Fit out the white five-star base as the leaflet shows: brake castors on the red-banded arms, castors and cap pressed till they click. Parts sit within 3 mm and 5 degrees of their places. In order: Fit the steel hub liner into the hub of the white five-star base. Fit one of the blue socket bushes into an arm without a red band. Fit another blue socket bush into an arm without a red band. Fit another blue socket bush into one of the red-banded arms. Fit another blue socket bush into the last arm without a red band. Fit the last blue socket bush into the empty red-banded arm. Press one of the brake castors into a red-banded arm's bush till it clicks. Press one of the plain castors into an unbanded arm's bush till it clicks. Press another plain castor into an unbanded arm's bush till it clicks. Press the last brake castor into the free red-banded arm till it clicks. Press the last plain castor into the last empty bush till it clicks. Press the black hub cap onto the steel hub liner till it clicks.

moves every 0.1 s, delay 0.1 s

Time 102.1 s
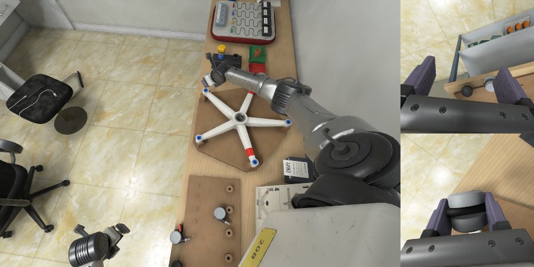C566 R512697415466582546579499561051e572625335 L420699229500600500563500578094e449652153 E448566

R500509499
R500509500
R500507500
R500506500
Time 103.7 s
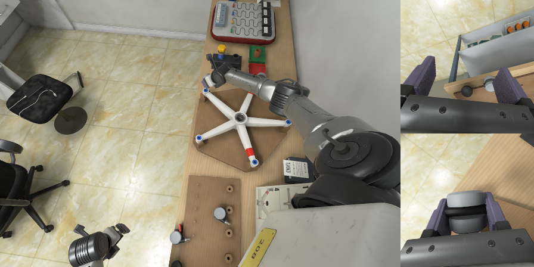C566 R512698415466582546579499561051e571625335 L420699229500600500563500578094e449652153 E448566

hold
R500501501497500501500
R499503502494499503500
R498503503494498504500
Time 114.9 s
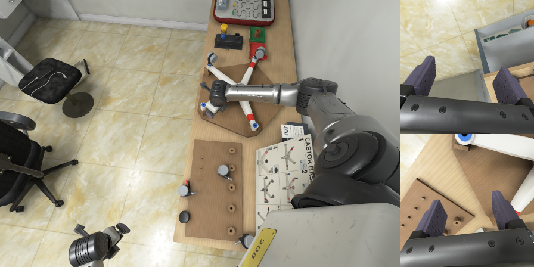C566 R520695367501599515566488574074e591621332 L420700229500600500563500578094e449652153 E448566

R506500449491497490500
R507500443490497488500
R508501441489496488500
R508503441489496488500
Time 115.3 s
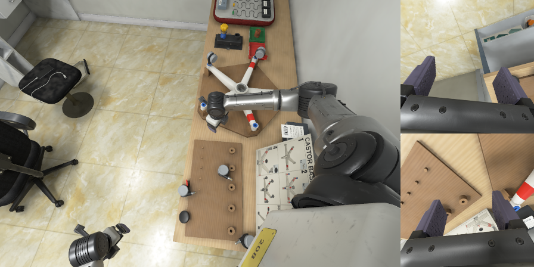C566 R522695346515599503561488578074e591623331 L420700229500600500563500578094e449652153 E448566

R508505441488496487500
R508512443487496487500
R507520446487496487500
R507527451488496487500
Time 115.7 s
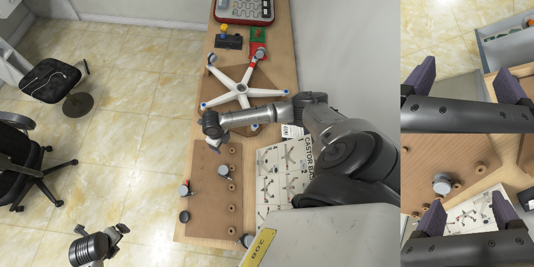C566 R525698321533594488554492584074e588630326 L420700229500600500563500578094e449652153 E448566

R506531458488496489500
R505527470491497492500
R503520482494498494500
R501510493
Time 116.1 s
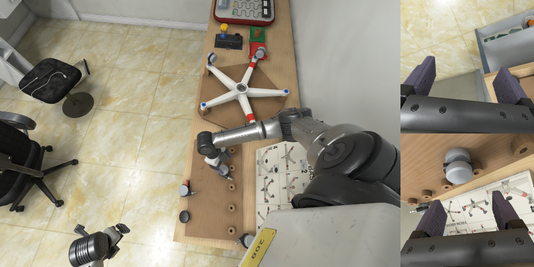C566 R528710302549584475548498587074e580639318 L420700229500600500563500578094e449652153 E448566

R500503499
hold
R500500500
hold
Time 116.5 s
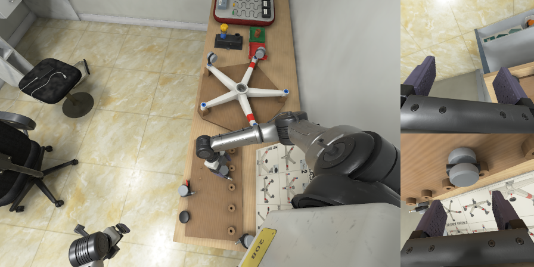C566 R528713301551582473548499588074e579641317 L420700229500600500563500578094e449652153 E448566

hold
hold
R499500501
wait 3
R501509499499501500500
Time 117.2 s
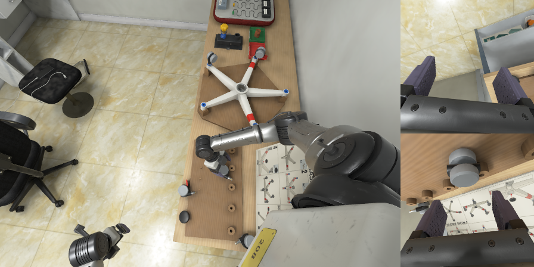C566 R528713301551582473548499588074e578641317 L420700229500600500563500578094e449652153 E448566

R502519498499502501500
R504530497500503501500
R505535498500504501500
R503530498500503501500
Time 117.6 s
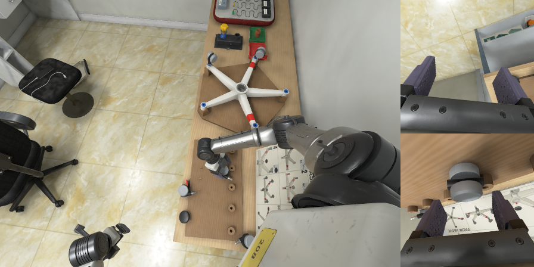C566 R529723300549582471551500586074e577643314 L420700229500600500563500578094e449652153 E448566

R502521500501502501460
R501511500501501500460
R500504500500500500460
hold
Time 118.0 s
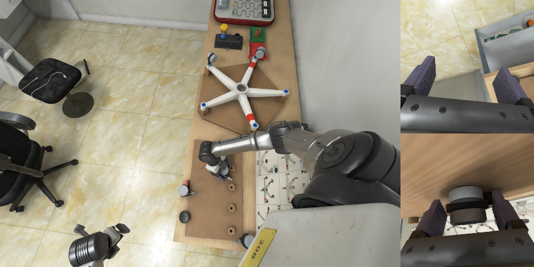C566 R530731300548582470553500585074e575646310 L420700229500600500563500578094e449652153 E448566

hold
R500500500500500500460
R500500500500500500460
R500500500500500500490
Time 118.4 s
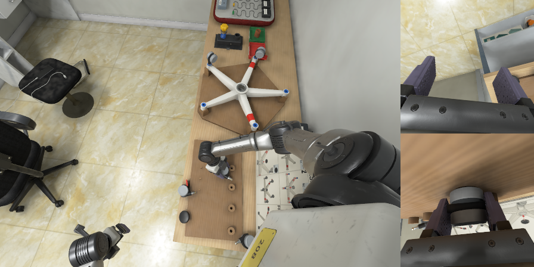C566 R530731300548582470553500585052e574646310 L420700229500600500563500578094e449652153 E448566

R500500500500500500490
R500500500500500500490
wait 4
R501488500
R502474502501501500500
R507462511505505499500
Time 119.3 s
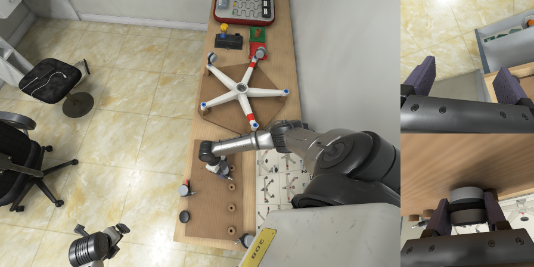C566 R530725300548583470553500585051e578644312 L420700229500600500563500578094e449652153 E448566

R513454519509510497500
R520452528513514496500
R524456534516517496500e533468522
R529464539518519497500e533465521
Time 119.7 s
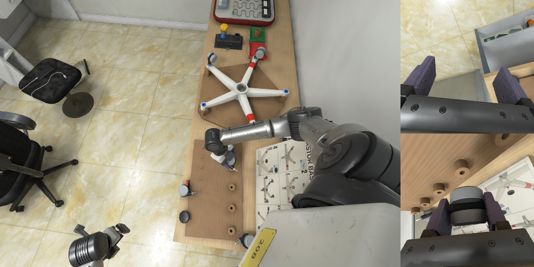C566 R536708309547585476566485574051e587637318 L420700229500600500563500578094e449652153 E448566

R532472543518520498500
R534482546517520498500
R535491549517520499500
R536497550517519500500
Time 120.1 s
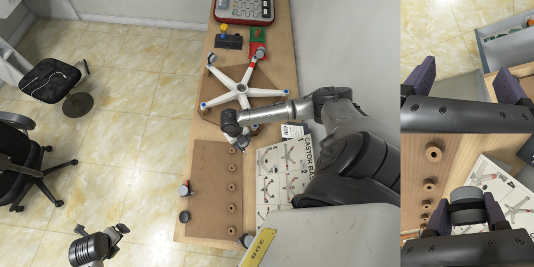C566 R551697328544589485583466544051e602621326 L420700229500600500563500578094e449652153 E448566

R537500550517519500500
R536500549516519500500
R536500549516519500500
R536500549516519501500
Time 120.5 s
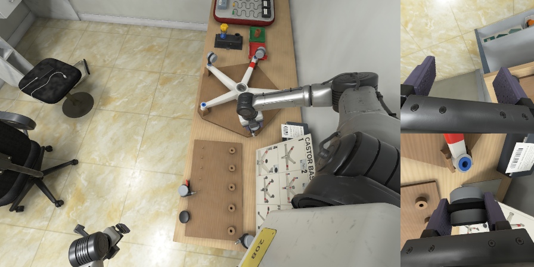C566 R567697349541591495591460509051e610609329 L420700229500600500563500578094e449652153 E448566

R536500549516519502500
R536499549515519502500
R537499550515519503500
R536500550516519504500
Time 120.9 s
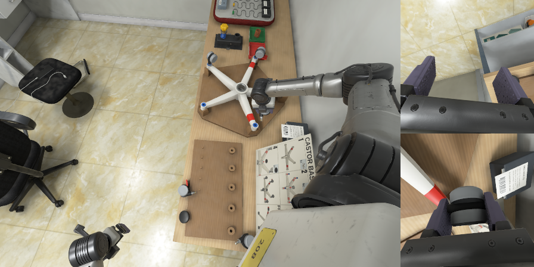C566 R583697371539592505589464472051e614602330 L420700229500600500563500578094e449652153 E448566

R536500549515519505500
R536500549515519505500
R536500549515519505500
R535500548515519505500
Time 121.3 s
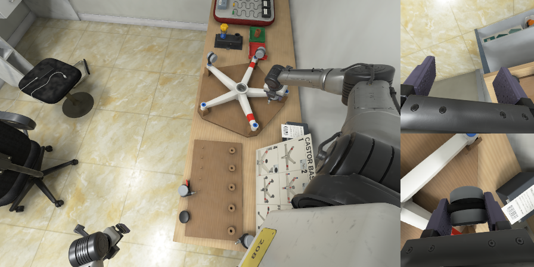C566 R600697393535592515578480441051e614603329 L420700229500600500563500578094e449652153 E448566

R533500545514518505500
R526501536511514504500
R517501524508509502500
R507501511504504501500
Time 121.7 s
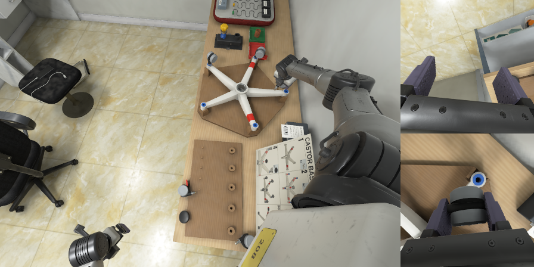C566 R613697410534591524562498421051e607611330 L420700229500600500563500578094e449652153 E448566

R501501503501501500500
hold
hold
R503499498503500497500
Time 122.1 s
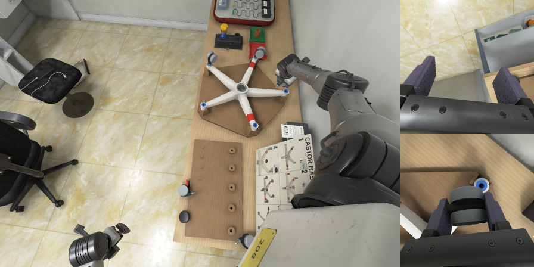C566 R614697412534591525560500420051e604612331 L420700229500600500563500578094e449652153 E448566

R508498496506500492500
R514498494510500487500
R518498493513500483500e512494495
R519498491515500482500e509498495
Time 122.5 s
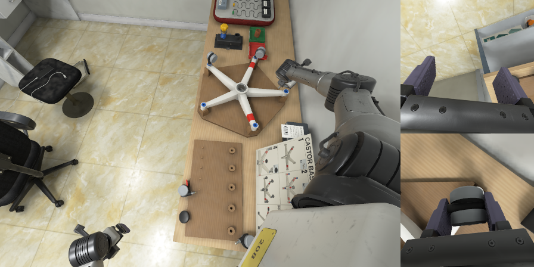C566 R620696409550578537560500420051e609610329 L420700229500600500563500578094e449652153 E448566

R517498491514500483500e505504493
R513499493511500486500e502507494
R508500496508500490500e499507496
R505502499504500495500
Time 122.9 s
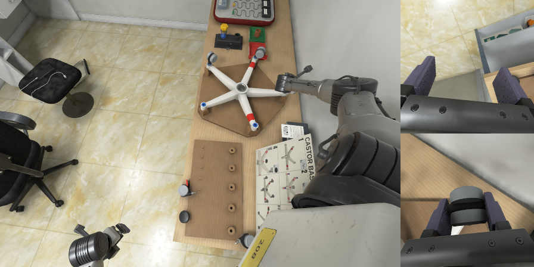C566 R625696406564560548560500420051e610612327 L420700229500600500563500578094e449652153 E448566

R502505500
R500508500
R499508499
R500506500
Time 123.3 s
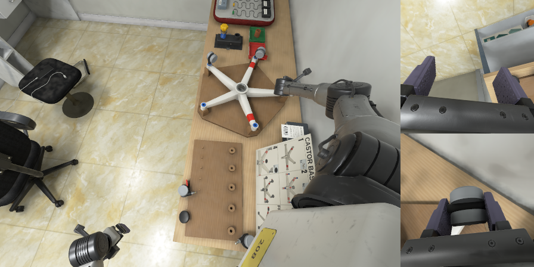C566 R626699406565558549560500420051e609615326 L420700229500600500563500578094e449652153 E448566

R500506500
R500506500
R499506500
R500504500
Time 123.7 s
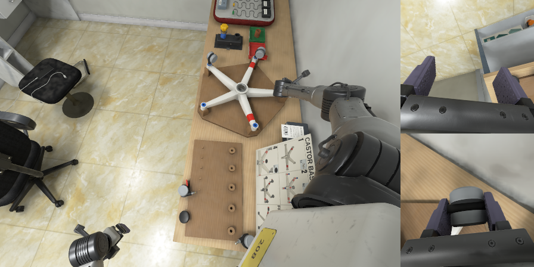C566 R626701406565558549560500420051e607618325 L420700229500600500563500578094e449652153 E448566

hold
hold
hold
hold
R500505500
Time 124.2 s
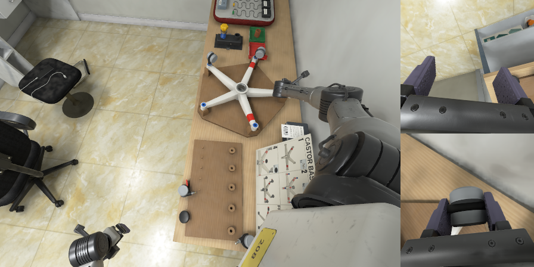C566 R626702406565558549560500420051e605619325 L420700229500600500563500578094e449652153 E448566

R500509500
R500511500499500500500
R501509501498500500500
R502510500497500500500
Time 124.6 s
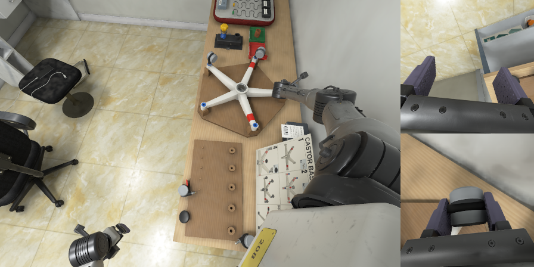C566 R626705407565558549560500420051e602622325 L420700229500600500563500578094e449652153 E448566

R502512499497500500500
R501512499
hold
R499507498500500500500
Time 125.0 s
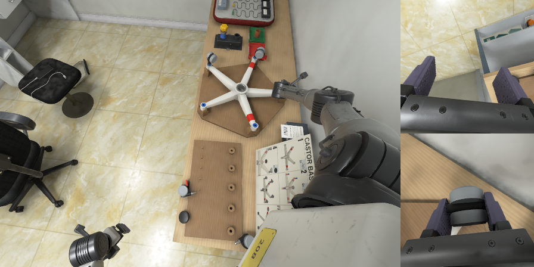C566 R626705407565558548560499420052e601622325 L420700229500600500563500578094e449652153 E448566

R498502498501500500500
R497498498502500500500
R497495498
R498495499
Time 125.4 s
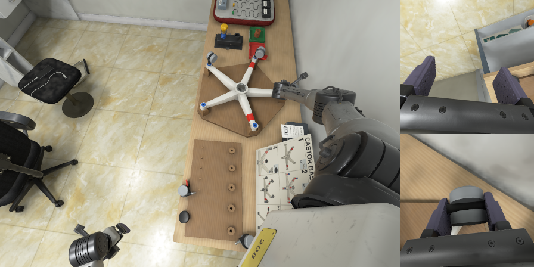C566 R626705406565557549560500420051e602622325 L420700229500600500563500578094e449652153 E448566

hold
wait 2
R498499500501500501516
R498500500
R498501500500500500500
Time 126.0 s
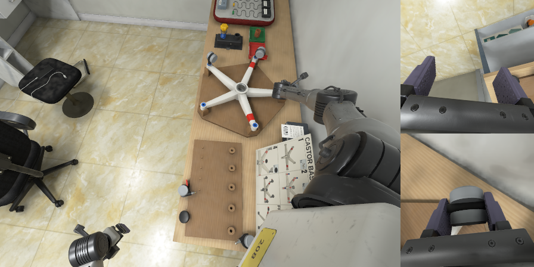C566 R626705406565557549560500420051e603621325 L420700229500600500563500578094e449652153 E448566

R499500500
hold
hold
hold
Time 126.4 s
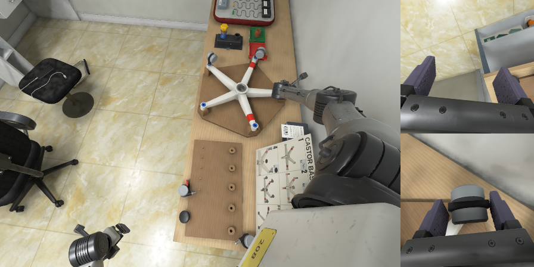C566 R626705406565557549560500420067e603622325 L420700229500600500563500578094e449652153 E448566

hold
R496489497500500500507
R490478492
R480470484497497499500
R469471474492494496500e524460509
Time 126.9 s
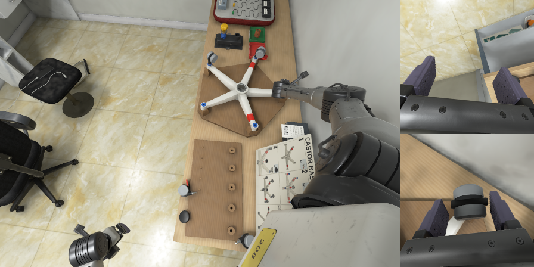C566 R624700404565557550560500420067e608617325 L420700229500600500563500578094e449652153 E448566

R460485465486491493500
R456500460481488491500
R454508457479486490500
R454509457479486490500
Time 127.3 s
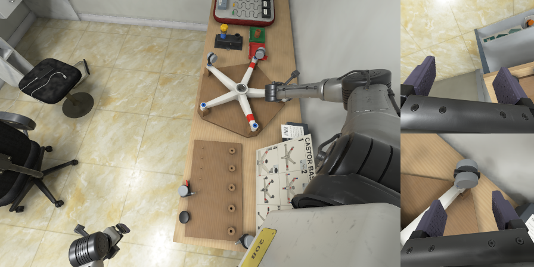C566 R607693391564561547569480431074e615605327 L420700229500600500563500578094e449652153 E448566

R453509458479486490500
R453509458479485490500
R453509458479485491500
R454508458479485491500e483520499
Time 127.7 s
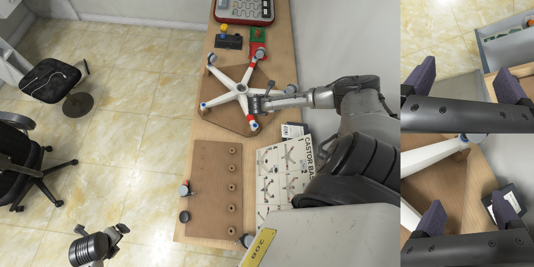C566 R587697372564565541577451458074e611611326 L420700229500600500563500578094e449652153 E448566

R454508459480484492500
R454508459480484492500
R455508458480484492500
R454508459480484493500
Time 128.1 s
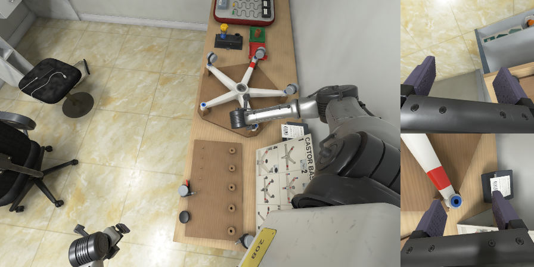C566 R567700354563569536575434495074e603621325 L420699229500600500563500578094e449652153 E448566

R454508459480484494500
R454508459480483494500
R454508458480483494500e464522493
R455508459480483494500e462520493
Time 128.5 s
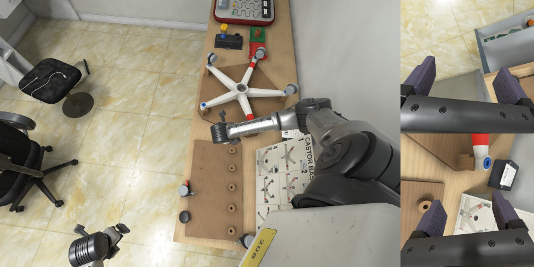C566 R546703336561573530565432534074e590632322 L420699229500600500563500578094e449652153 E448566

R454508459480483495500
R454508459481483496500
R455508459481482496500
R455508458481482496500
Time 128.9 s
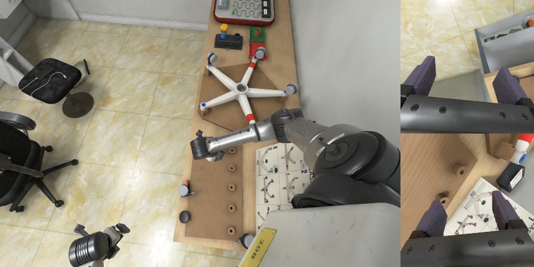C566 R526707318560576523546443568074e573641318 L420700229500600500563500578094e449652153 E448566

R454507458481482497500
R454507459481481497500
R455508459481481498500
R455508459481482498500
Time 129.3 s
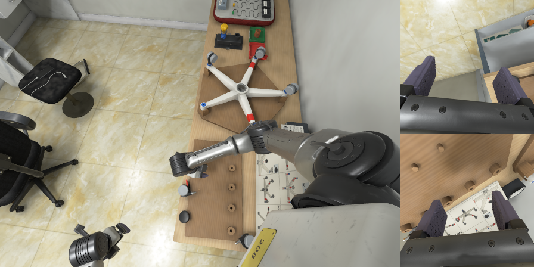C566 R503710298558579517516468593074e549648308 L420700229500600500563500578094e449652153 E448566

R455507459481482498500e452501478
R457506461483482499500e454499478
R466505470486486499500
R478504479490491499500
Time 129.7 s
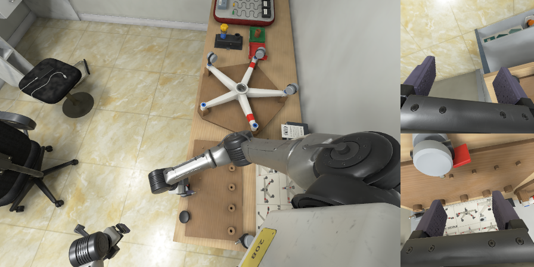C566 R485713283557582511492492599074e533649301 L419700229500600500563500578094e449652153 E448566

R489502490495495500500
hold
hold
hold
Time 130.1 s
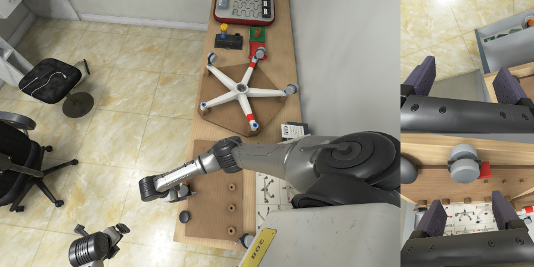C566 R479714277557582509483501598074e526648296 L420700229500600500563500578094e449652153 E448566

hold
hold
R500511500
R500523500
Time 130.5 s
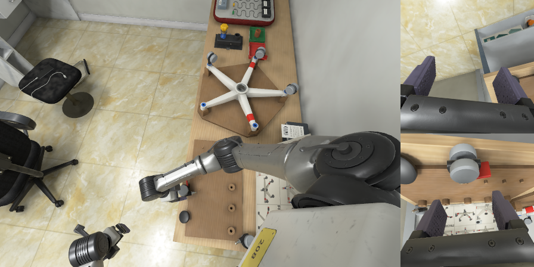C566 R479715277556582509483501599074e526648297 L420700229500600500563500578094e449652153 E448566

R501534499501501501500
R501540500501501502500
R501535501
R500524500500500501460
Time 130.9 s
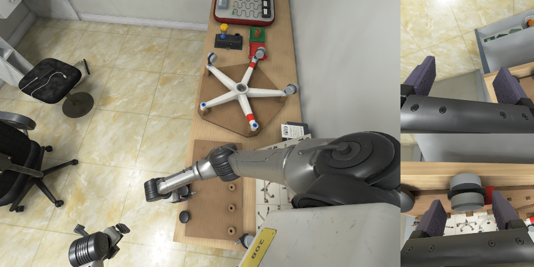C566 R480730277556583509484500599074e523649290 L420700229500600500563500578094e449652153 E448566

R499512500500500501460
R499505500500500501460
R500501501500500500460
R500500500500500500460
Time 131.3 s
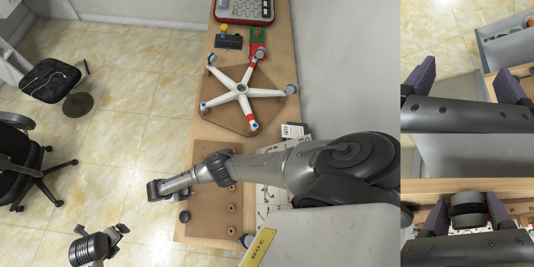C566 R479735277555583509484500599056e519649286 L420700229500600500563500578094e449652153 E448566

R500500500500500500460
R500499500500500500490
R500499500500500500490
R500500500500500500490
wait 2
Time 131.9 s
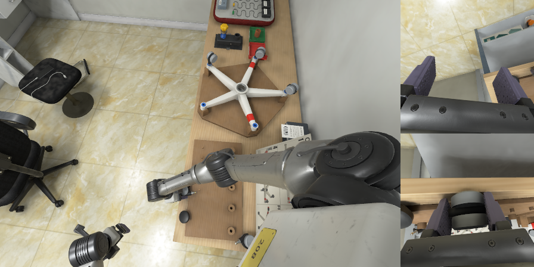C566 R479735277555583509484500599051e519649286 L420700229500600500563500578094e449652153 E448566

R500487500
R503474503500499501500
R517471514497497503500
R533472524495494505500e551499548
